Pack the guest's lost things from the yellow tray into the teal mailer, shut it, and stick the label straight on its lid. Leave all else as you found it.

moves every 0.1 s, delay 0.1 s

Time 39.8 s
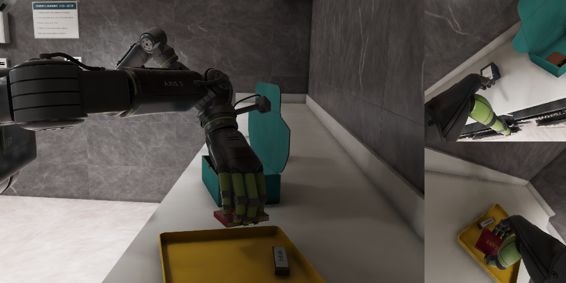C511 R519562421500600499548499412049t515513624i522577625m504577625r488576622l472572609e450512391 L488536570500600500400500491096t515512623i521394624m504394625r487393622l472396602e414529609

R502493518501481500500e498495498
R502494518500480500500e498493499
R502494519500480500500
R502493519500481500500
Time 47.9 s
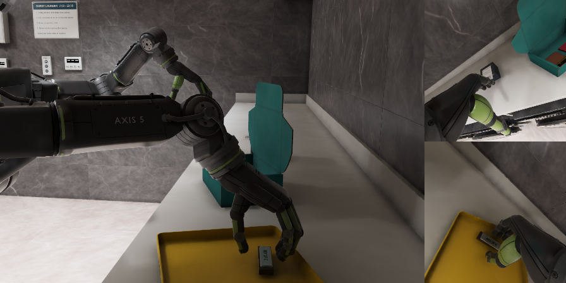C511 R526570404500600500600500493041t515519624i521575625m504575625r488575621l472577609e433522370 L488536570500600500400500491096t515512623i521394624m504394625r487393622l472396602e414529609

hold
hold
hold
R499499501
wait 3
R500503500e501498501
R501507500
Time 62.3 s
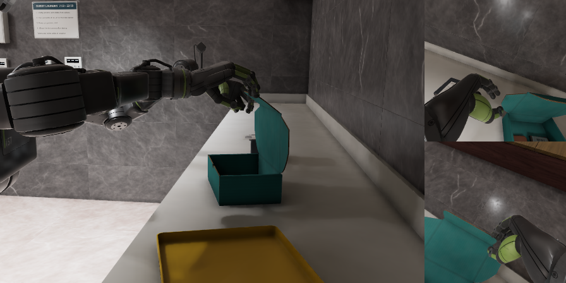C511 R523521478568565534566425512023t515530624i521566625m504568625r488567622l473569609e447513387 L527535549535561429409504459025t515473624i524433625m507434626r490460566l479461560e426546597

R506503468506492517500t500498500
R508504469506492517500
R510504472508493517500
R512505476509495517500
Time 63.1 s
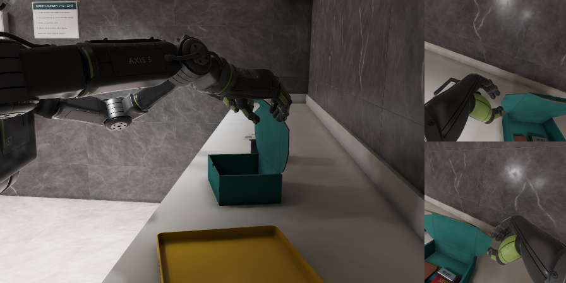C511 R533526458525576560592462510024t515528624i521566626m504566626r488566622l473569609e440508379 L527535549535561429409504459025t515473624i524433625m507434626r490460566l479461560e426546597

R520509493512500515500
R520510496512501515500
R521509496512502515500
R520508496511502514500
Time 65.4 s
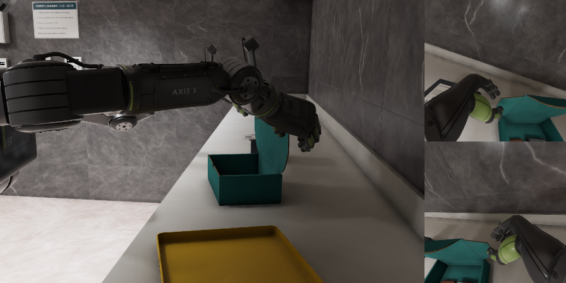C511 R545537464509562578599499489018t515530624i521563625m504564625r488564622l473567609e450512390 L534539541529561426406502465019t515470624i524434625m507436625r490460566l478461559e433546590

R496509520i500499500m500498500 L502509481i500500499m500501500
R497505512 L500505488t501493499i500503499m500504499r500500499
Lt500498499i500501500m500501499r500500501
R499498500 Lt500495498i500504500m500503499r500500499l501500499
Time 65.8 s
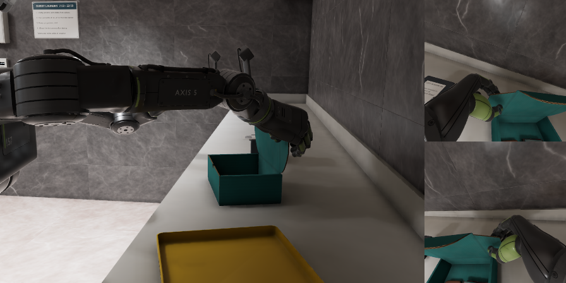C511 R544540469509562578599499489016t515531624i521562625m504562625r488563622l473565609e451511393 L536541536529561426406502465012t516465624i524437625m507440625r490460565l478461559e434548587

Rt500503500i500495500m500495500r500494500l500495500 Lt499498501i500503501m500504501r500500501l500500501
Lt500500501i500503501m500503501l500500501
Ri500495500m500495500r500494500l500495500 L499499500t500499501i500504500m500504500
Rt499503500i500495500m500495500r500494499l500495500 Lt500496500i500506500m500506500
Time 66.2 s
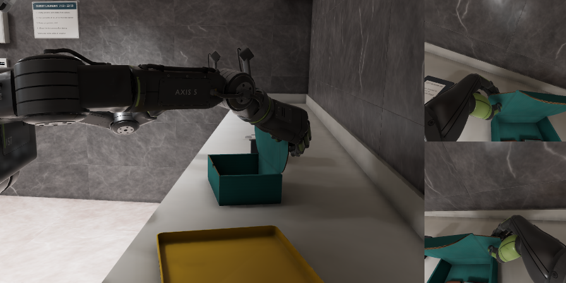C511 R544539469509562578599499489008t516534624i521557625m504557625r488558622l473560609e451511393 L535541536529561426406502465007t515464624i524441626m507443625r490460566l478461560e434548587

Ri500495500m500495500r500494499l500495500 Li500506500
Rt500501501i500494500m500495500r500500499l500495500 Lt500496500i500506500m500499500
Rt500502499i500499499m500500499r500499500l500495500 Lt500497499i500502499m499502498
Rt501507498i499497498m500500499r500499499 Lt501493497i499502498m499506497r500500498l501500498
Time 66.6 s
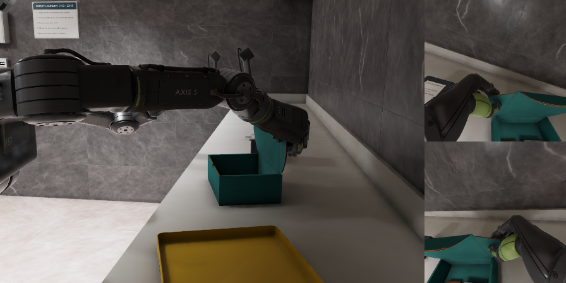C511 R544539469509562578599499489003t515535625i521552626m504553626r488556622l473554609e451511393 L535541536529561426407502465001t515462625i524447626m507445626r490460566l478461560e434548587

Rt501512495i499496497m500499498r500498499 Lt501488495i498504497m499509496r500500497
Rt501513496m500498499r500497499 Lt501487495i499505497r500500497l501500497
R498499500500501500500i500495498m500497499r500498499l500499500 L498499500500499500500r500500497
R496499500500507499500m500496499r500497499 L495499498500494500500i499505499r500500497l501500497
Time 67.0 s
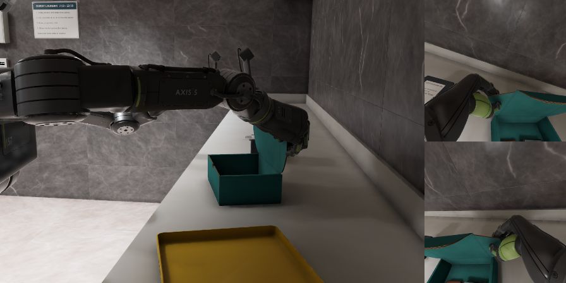C511 R544539470509562578599499489000t515538623i521551624m504554625r487556622l473551609e451511393 L535542535530561427407502464000t515460624i524447624m506446625r490460563l479461557e434548587

R493499500500512499500 L492499497500488500500r500500497
R490498501500514500500 L491499496500486500500r500500497l500500498
R490499502500514501500r501497499e495478505 L491499495499485500500r500500497l500500498
R491499503501515500500 L491500493499485501500
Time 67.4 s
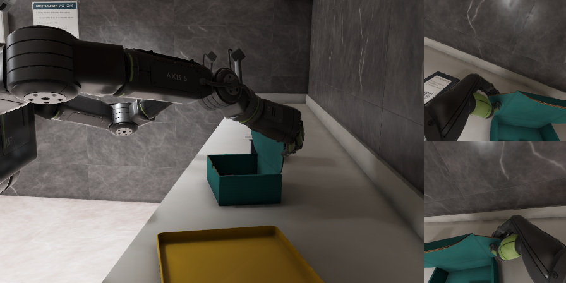C511 R541540470524562575596499471000t515538624i521551624m504553625r487556622l473551609e448499393 L533541535544561434416502447000t514460623i523448625m506446625r490460559l479461554e433550588

R490499505501517499500 L491500491500483500500t502489496i499504498m500509496r500499498l500499498
R489499507501519499500 L490500489500481500500
R488498510502520499500 L490500487499481500500
R488498512502520499500e508497518 L491500485499482499500r499499499l500499499e512502481
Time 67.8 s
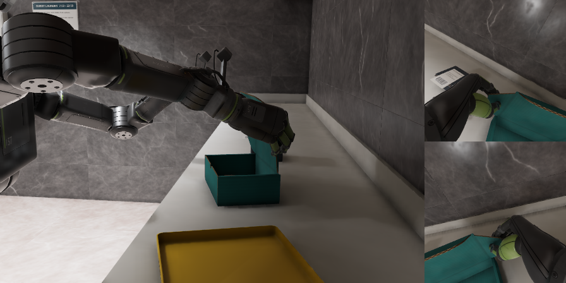C511 R538540470544561566584498446000t514539623i521551624m504554625r488556622l473551609e448499394 L530541533560561448433502425000t514459623i523447625m507445626r490459557l479460552e435552584

R489498513502519499500 L492500483499482499500e514501478
R489498515501519499500t502509497i499492497m500495498e513502525 L493500483499481500500e517500472
R490498516501519500500e515506529 L494500482499481500500i499506498r500498499l500499499e517499468
R491498518501518500500e514505533 L495501480499482499500e517498466
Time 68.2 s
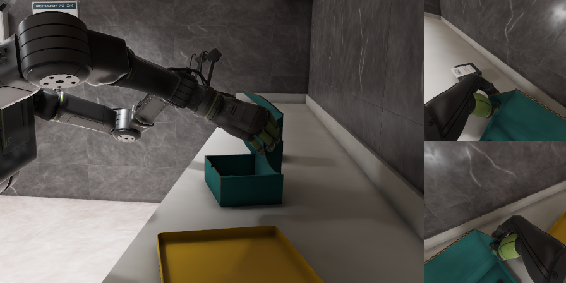C511 R535540473560560553567498426000t516539623i521554625m504552624r488553621l473551609e453499404 L528541530572559464454502411000t515459623i523446625m507446625r490459557l478459551e441552574

R491499519501517499500t500509497i500492497m501499499e514508534 L496502480500483498500
R489502517502514496500e513516527 L495504482500486495500
R486507512502507491500e509521511 L490508487501493489500m499506497
R482512508502500487500t498507497i499489496m500497499e507530497 L485513491502499484500
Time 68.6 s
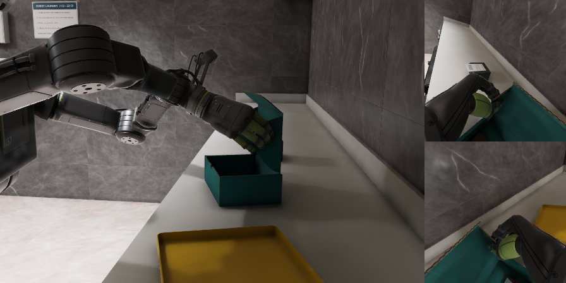C511 R533540477574556538548497412000t517540623i521557626m505553625r488553621l473551609e457504413 L526542524583554483477504403000t517460624i524444626m507447625r490457556l478458550e444554565

R481514506502498485500e507544491 L483516493502501482500
R482516506503497485500e505555489 L485518494502502481500
R484518505503497485500e502557491 L487520495502502482500t498489496m499506497e490514506
R486517504502498487500e498551494 L488520497502502484500e483526505
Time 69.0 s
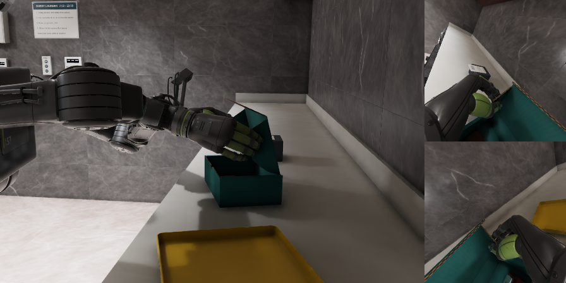C511 R526545477585536539545489412001t517539623i520558626m504554625r488553621l473551609e459524409 L520546523595529485480514403000t517460624i524444626m507447625r490457556l478458550e438562570

R491515502501498490500e496538495 L492517500502502488500e481528502
R494511501501498494500t497507498i500487496e496526495 L495513502501501493500e486519501
R497506502500498497500e497516497 L498508501501501497500t497489496i498509496
R498504503e498511498 L499507500501501499500
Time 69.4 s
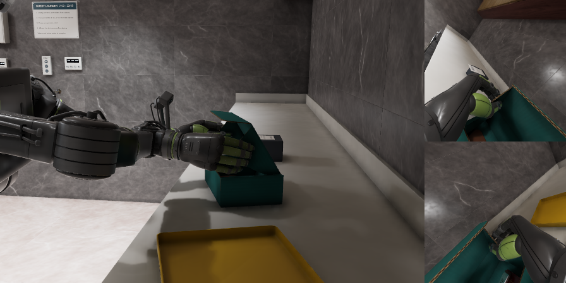C511 R523549475589522540544484411001t516539623i521557626m504552625r488553621l473551609e458536407 L517550523598513484482519403000t517460624i524445626m506447625r490457556l478458550e433569571

hold
hold
R499501503
hold
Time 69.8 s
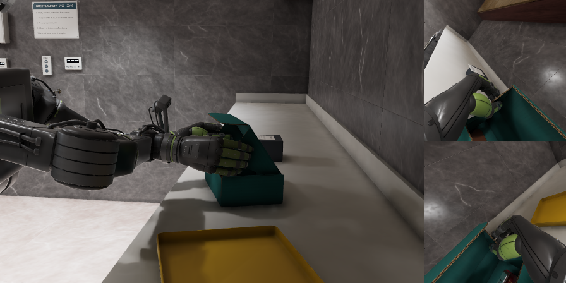C511 R523549475589522540544483412001t515539624i521557626m504552625r488553621l473551609e457537406 L516551523598511484482520404000t517460624i524445625m506448625r490457556l478458550e432570571

Rt499504498i499492497m500499499
Rt500501500i500499500m500499500
Rt500498500i500502500m500502500r500502500l500502500 Lt496489495i498508497m500505498
Rt500496500i500504500m500504500r500504500l500504500
Rt500495500i500504500m500505500r500505500l500505500
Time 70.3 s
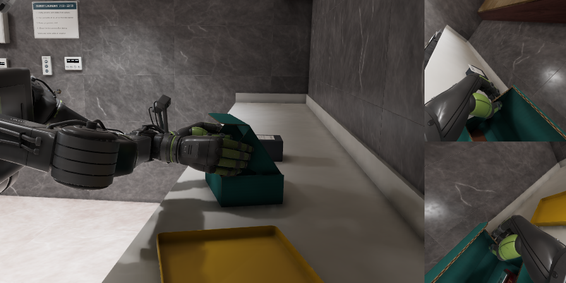C511 R523549476589522541545483412008t515536624i521561627m504555625r488556621l473554609e457537406 L516551523598511484482520404000t516461624i524445625m507448625r490457556l478458550e432570571

R500501501500500501500t500498500r500504500l500504500
Ri500501499
hold
R498500499499500501500t500498501i500502499m500505500r500504500l500507500
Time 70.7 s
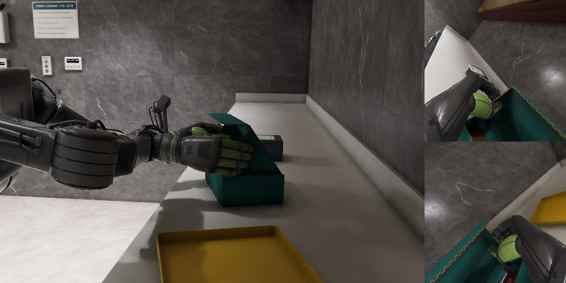C511 R523550476589522541545483412012t515535624i521564626m504559625r488559621l473557609e457538406 L516551523598511484482520404000t516461624i524445625m507448625r490457556l478458550e432570571

R490498496497498502500t500497501i500501499m500506500r500504501e496505492
R481496492495496503500t500493500i500503498m500509499r500507501l500508500e491511482
R472495488493495504500t500494500m500507499l500508500e488512477 Lt495488496i498507498m499504499
R472492484491493505500t500491500i500505499m500507500r500509500l500509500e485509473
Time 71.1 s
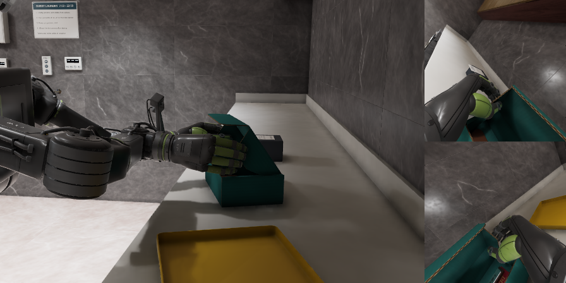C511 R515549473585528544550479416024t515529624i521568624m504568625r488566622l473566609e454541400 L516551523598511484482520404000t516461624i524446625m507448625r490457556l478458550e432570571

R483486480488491506500t500491500i500507501m500506501r500509500l500510500e482502466
R495481477486490507500t500490500i500508501m500507501r500510500l499510500e482488465 L501503500
R502480477485490507500t500490500i500508501m500508500r500509500l500509500
R504478481486489507500t500492500i500506500m500507500r500507500l500507500
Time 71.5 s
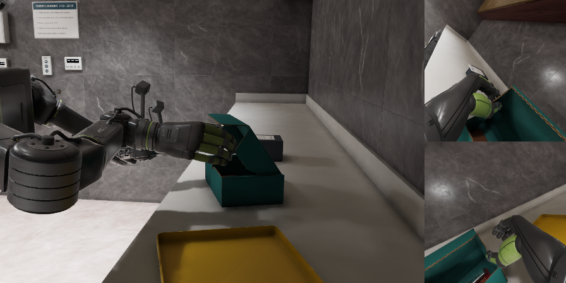C511 R511541463574547548565468431048t515516624i521578625m504578625r488579622l473581610e447537385 L516551523598511484482520404000t515461624i523445625m506448625r490457556l478458550e432570571

R505477488486489507500t500493500i500506500m500506500r500506500l500507500
R506476495486489507500t500495500i500505500m500505500r500505500
R507476501485489507500
R507476506485490507500e501473501
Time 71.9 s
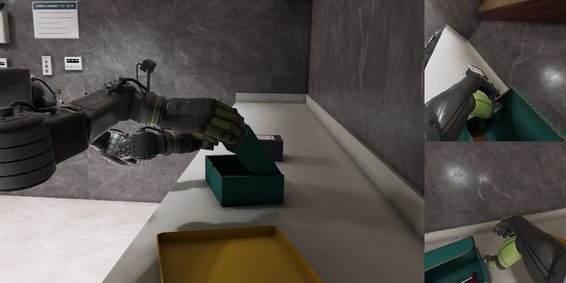C511 R513532461560565547579462451059t515510624i521584625m504584625r488584622l472586609e443526379 L516551523598511484482520404000t515461624i523445625m506448625r490457556l478458550e432570571

R506477513486490507500
R506480521486489507500
R505484529485489507500
R504489536485489506500
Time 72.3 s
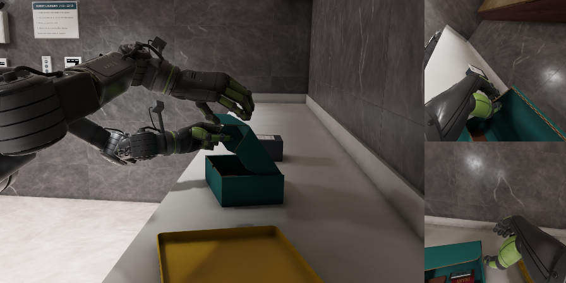C511 R515525471546580540589462473060t515510624i521584625m504584625r488585622l473586609e448516386 L516551523598511484482520404000t515461624i523445625m506448625r490457556l478458550e432570571

R503493544485489506500e519477539
R503496550485490507500
R502497553486490507500
R502498554486489506500
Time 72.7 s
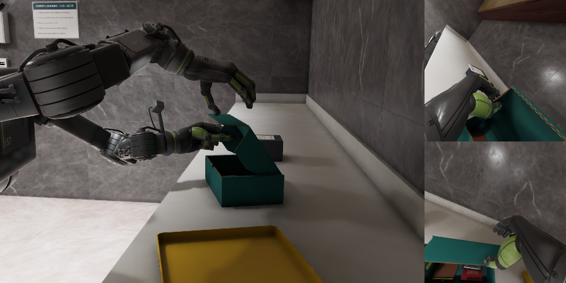C511 R516524490533590529594468493060t515510624i521584625m504584625r488585622l473586609e456507406 L516551523598511484482520404000t515461624i523446625m506448625r490457556l478458550e432570571

R502498553486489506500e510483556
R501501547486490506500 Lt495488495m500504497
R501506534489492504500
R501512520492495503500
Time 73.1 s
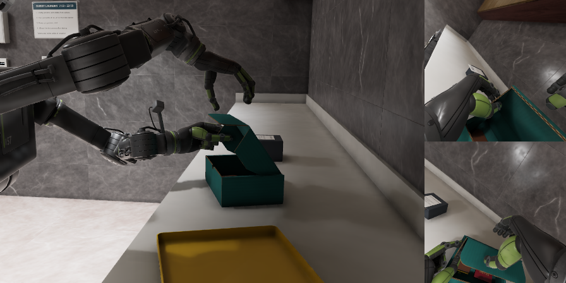C511 R516526509522597514596477513060t515510624i521584625m504584625r488585622l473586609e459502427 L516551524598511484482520404000t515461624i523446625m506448625r490457556l478458550e432570571

R500511508496497502500
R500508501498498501500 Lt497492497i499504498m500502499
Lt499499500i500501500m500501500
Lt500502500i500498500m500498500
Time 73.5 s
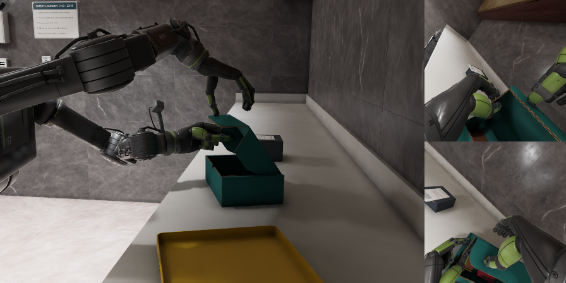C511 R517530511519598510596479518060t515509624i521584625m504584625r488585622l473586609e459503431 L516551523598511484482520404000t516462624i524445625m507448625r490457556l478458550e432570571

Lt500504500i500496500m500496500
Lt499504500i500496500m500495500
Li500497500
Li500498500m500496500r500501502l500501501
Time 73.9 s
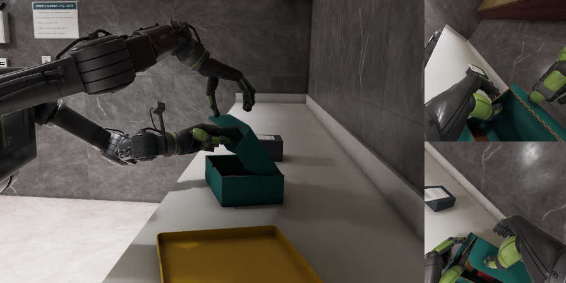C511 R517530511519598510596479517060t515509624i521584625m504584625r488585622l473586609e459503430 L517552523598513484482520404009t515466624i524441625m507443625r490457556l478458550e432570571

Lm500497500r500502506l501502505
Rt499500500 L494498499501501501500t500503500i500496500m500495500r500501504l500502504
L484496500504503502500l501501506
L474495502506505503500t500507500i500493500m500493500r500502504
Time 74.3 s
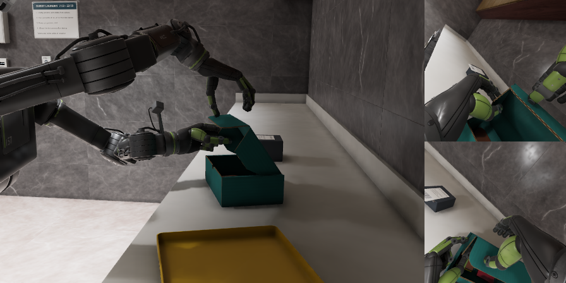C511 R517530511519598510596479517060t515509624i521584625m504584625r488585622l473586609e459503430 L514551523597515482479522405016t515469624i524437625m507438625r490459561l478460556e431570573

L468494504508507504500l501500504e488495526
L471495508510509505500t500508500i500492500m500492500l500500502
L484496514512511505500t500506500r500500502
L495498519514512506500t500508500i500493500m500492500
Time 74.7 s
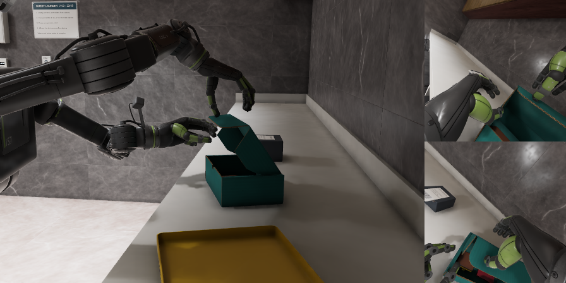C511 R517530511519598510596479517059t515510624i521584625m504584625r488585622l473586609e459503430 L503550528592527471463535414035t515478624i524428625m507428625r490461565l478461559e425566586

L501498521514512507500i500495500r500499501
R498501499 L504498519513512507500t500507500i500494500m500494500r500499501
R496504499501500499500 L507500514513513506500
R494508498501500498500 L510501510514513506500t500505500i500495500m500495500e488474521
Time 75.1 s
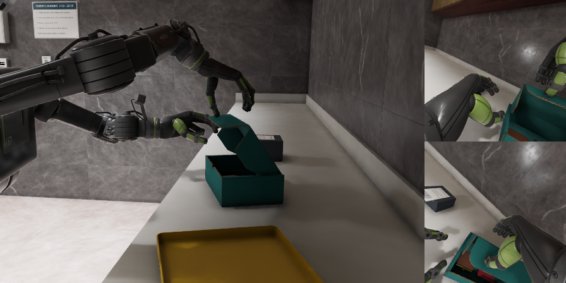C511 R516531511520597511596478517059t514510624i521584625m504584625r488585622l473586609e459504430 L505551535582543462444546431049t515485624i524421625m507421625r490460566l478461559e416556600

R493509498500500497500 L513502506514512507500e493476516
R493510498500500497500 L515502503513512507500t500504500i500496500m500496500e497480510
R493509497501500497500t500498500 L517503501513512506500e501481506
R493510497501500498500t501498500 L519504499514512506500t500504500i500496500m500496500
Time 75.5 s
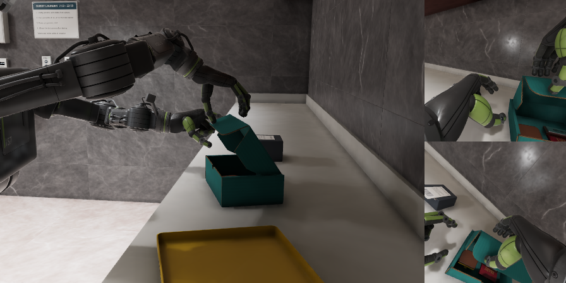C511 R513535511524597511595475517059t514510624i521584625m504584625r488585622l473586609e460506427 L511553537571557459430551450057t515489624i524417625m507417625r490460566l478461559e414546605

R494509498500500498500 L520504497514512507500
R495507499500500498500 L520504497514512507500t500504500i500497500m500497500
R496504499 L520504497514512506500i500498500
L519504496513512506500t500503500i500497500m500497500
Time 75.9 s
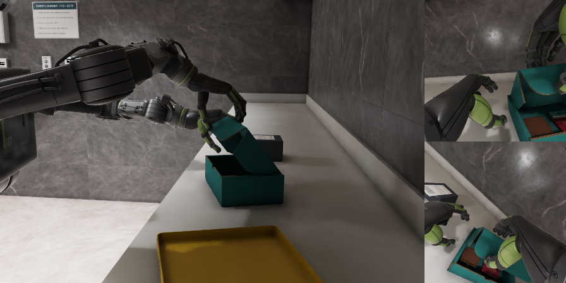C511 R512538511526596511595473517059t515510624i521584625m504584625r488585622l473586609e460507426 L520557536555574461417550477065t514493624i524413625m507413625r490460566l478461559e419539604

L518505495513512506500
L517505492514512506500t501502500i500498500
Rt501498500 L516506489514512507500
L513508486514512506500t500501500
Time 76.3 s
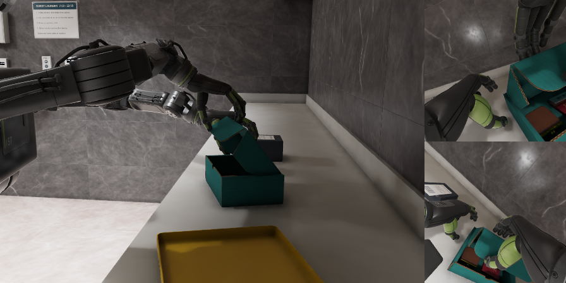C511 R512538511526596511595473517059t515510624i521584625m504584625r488585622l473586609e460507425 L528560533540586468410543503069t515495624i524411625m507411625r490460566l478461559e427529599

L510512484513511506500
L506515485510508505500e517488482
L502516490505504502500e510497489
R499502499501500498500t501498500 L498514495
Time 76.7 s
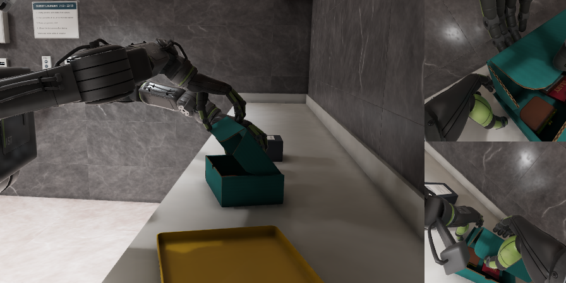C511 R512538510526596511595473517060t515509624i521584625m504584625r488585622l473586609e460507426 L530566528533591475409537517070t515496624i524411625m507411625r490460566l478461559e433524593

R499509500501500495500 L495508498
R501514500501500494500e501506497 L493500498
R503516500 L493499499
R506515500500500502500 L494499498
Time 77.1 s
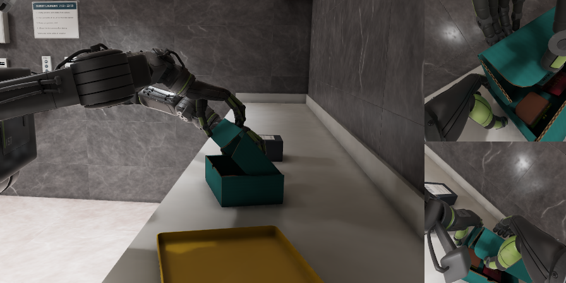C511 R513543511531594512593468517061t515508624i521584625m504584625r488585622l473586609e460509425 L528569528533591475409537516071t515496624i523408625m507411625r490460566l478461559e433526594

R508514500499500508500t501500500 L495499498
R509512500498500512500 Li501504501
R509511500497501514500t501502501
R508509500498501513500 Li501506501
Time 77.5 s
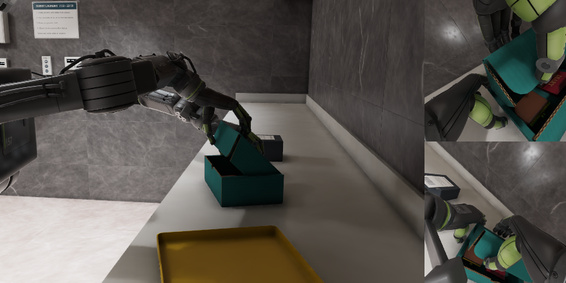C511 R516548511515598509597483517063t515506624i521584625m504584625r488585622l473586609e461511429 L527569528533591475409537516072t515496624i523407625m507411625r490460566l478461559e432526594

R505505500499500508500t501504501
R502503499500500504500t500505500i500498500m500499500r500494500l500494500 Li501507500
Rt500510500i500496500m500498500 L498499497i501507500
R500502499500500500500 Li501508500
